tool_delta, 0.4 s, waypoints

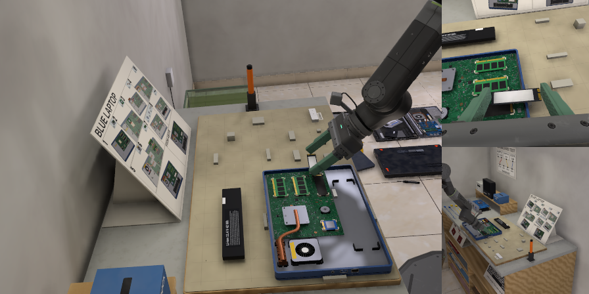R 163 646 889, -73 68 6, 7 -1 100, 79. Base. Camera 724, -5 55 83, 100 10 0

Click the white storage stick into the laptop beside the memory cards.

R481454499507503496490 B500500500
